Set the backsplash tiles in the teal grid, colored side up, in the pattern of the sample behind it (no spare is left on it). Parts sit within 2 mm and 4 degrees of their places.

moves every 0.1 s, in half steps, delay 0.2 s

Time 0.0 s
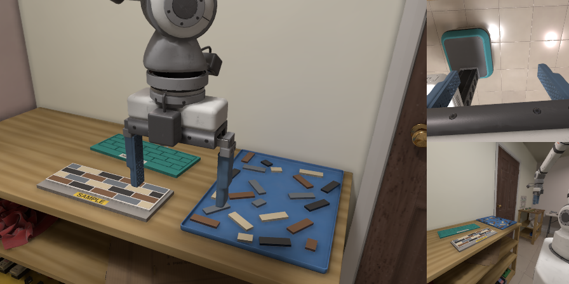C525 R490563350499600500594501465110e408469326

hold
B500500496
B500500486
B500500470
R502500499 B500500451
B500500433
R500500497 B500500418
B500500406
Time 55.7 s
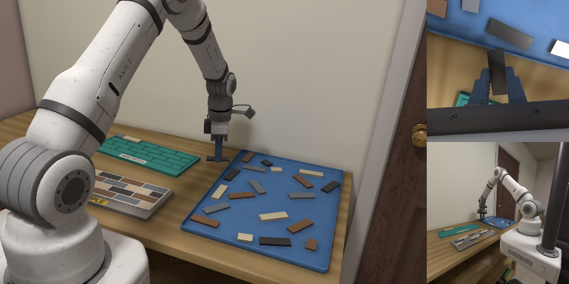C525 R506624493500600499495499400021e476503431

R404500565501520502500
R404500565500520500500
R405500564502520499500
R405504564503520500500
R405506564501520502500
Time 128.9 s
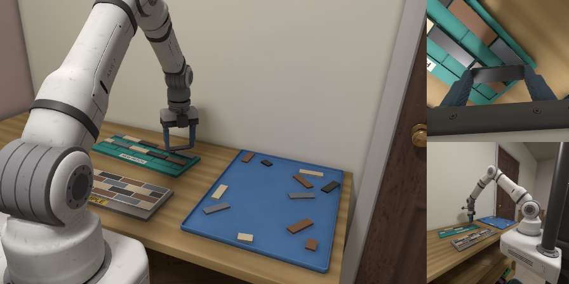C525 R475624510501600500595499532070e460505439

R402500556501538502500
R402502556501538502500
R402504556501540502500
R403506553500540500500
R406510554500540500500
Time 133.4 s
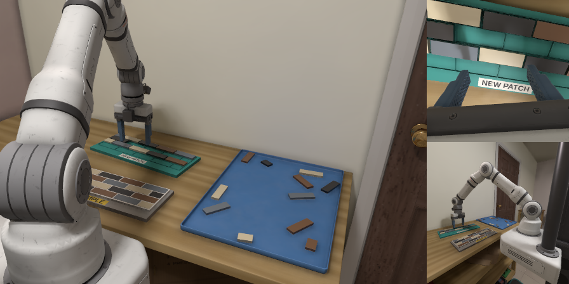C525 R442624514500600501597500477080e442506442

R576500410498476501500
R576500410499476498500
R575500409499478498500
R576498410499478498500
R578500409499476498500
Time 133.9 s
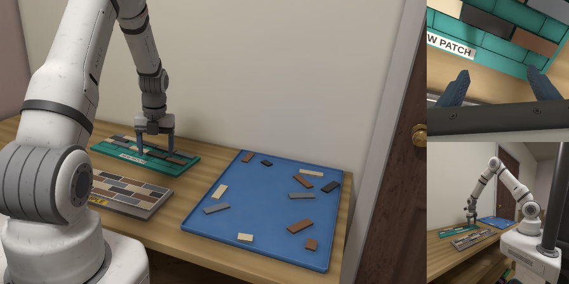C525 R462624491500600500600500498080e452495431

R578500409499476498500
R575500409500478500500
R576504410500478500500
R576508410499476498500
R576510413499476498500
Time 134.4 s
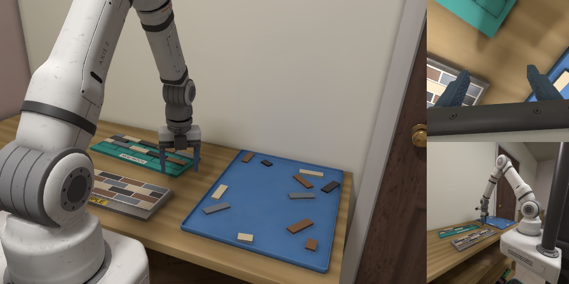C525 R482624468500600501598500518080e463488419

R569510418499476498500
R562510428497476500500
R549510441499478498500
R533508460499482498500
R521506474499486498500
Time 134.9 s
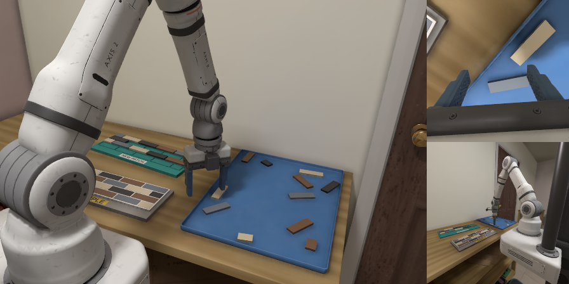C525 R501626447500600500592500539080e474487410

hold
R503502498
R500500500
hold
R500500500
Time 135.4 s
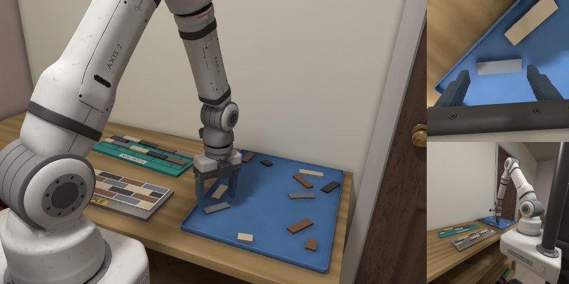C525 R506628441500600500588500548080e478487408

R501506502
R503514500
R503520500
R503522500
R502520499
R500516500
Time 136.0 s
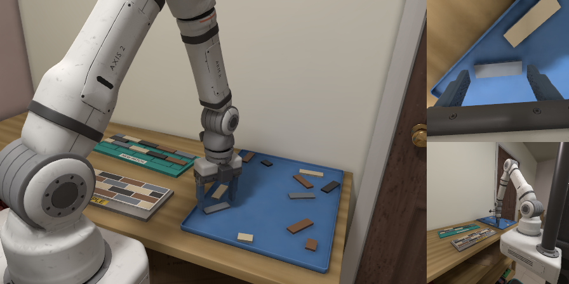C525 R507631441500600500588500548080e479489409

R500508500
R500504500
hold
R500500500500500500460
R500500500500500500460
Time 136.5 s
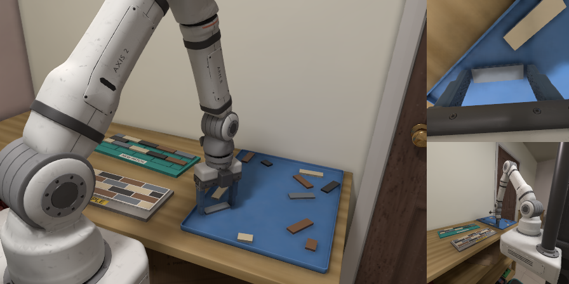C525 R507634441500600500588500548080e481491411

R500500500500500500460
R500500500500500500460
R500498500500500500490
R500498500500500500490
R500500500500500500490
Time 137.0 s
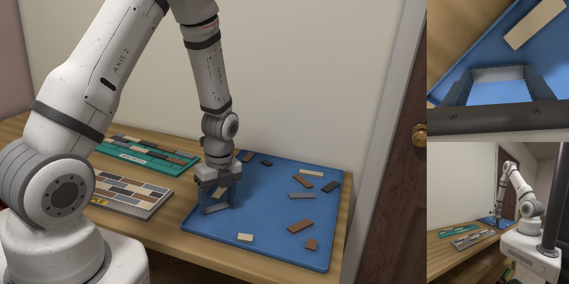C525 R507634441500600500588500548070e481491412

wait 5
R500486500
R498472501
R493468507500506500500
R487472519500514500500
R477474538500520500500
R466476553501524502500
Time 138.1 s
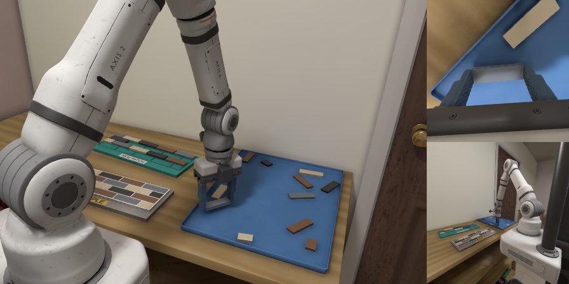C525 R506629442500600500589500546070e479488409

R455480568501528502500
R448488580501528502500
R444492588500528500500
R441496590500528500500
R441498590501528502500
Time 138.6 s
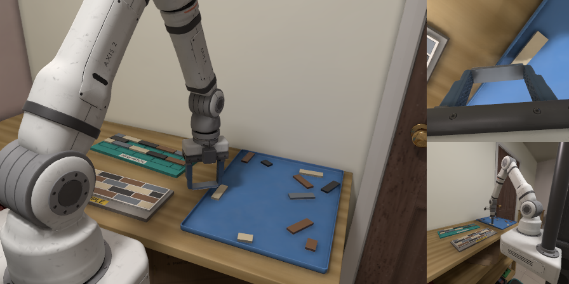C525 R497624456500600500597500526070e471487413

R441500590501528502500
R441500590501528502500
R441500590500528500500
R441500590500528500500
R441500590503528500500
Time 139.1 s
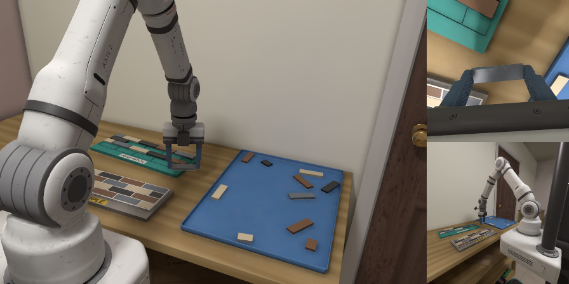C525 R482624479500600499600500501070e462492425

R441504590503528500500
R442506589501528502500
R443510586500528500500
R445512582500528500500
R453512572503528500500
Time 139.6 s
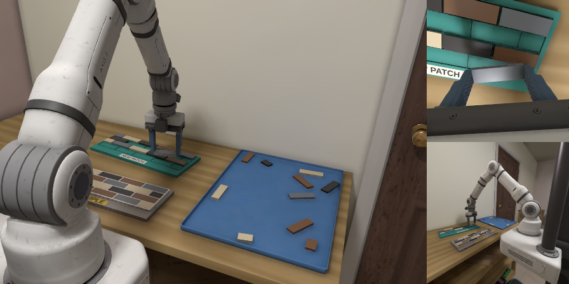C525 R466624502500600500597500476070e454501437

R462512558503526500500
R474508540501522502500
R484506523500516500500
R492502510
hold
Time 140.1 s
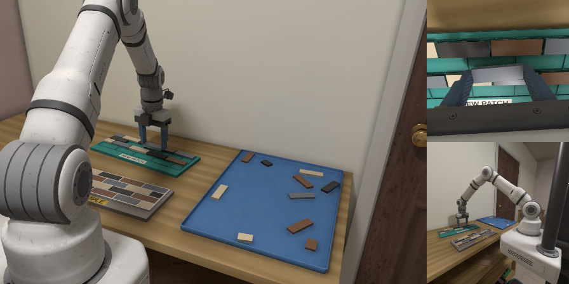C525 R455627518500600500589500454070e448511446

R500498500
hold
hold
R502504499500502500500
R503508500
R501514502
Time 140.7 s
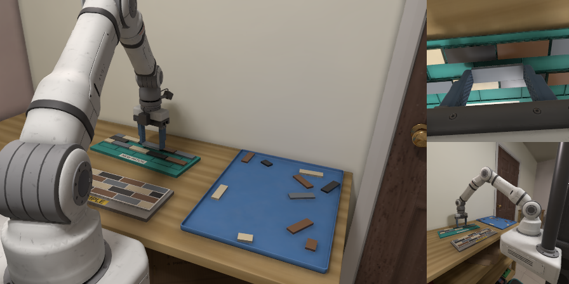C525 R454628520500600500587500451070e447512447

R501514502
R500514500
R500510500
R500506500
R500502500500500500510
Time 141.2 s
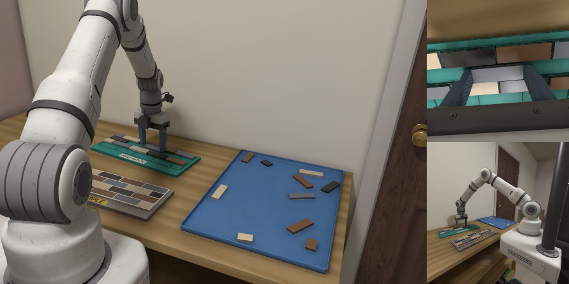C525 R454631520500600500587500450070e448514448

hold
hold
hold
hold
hold
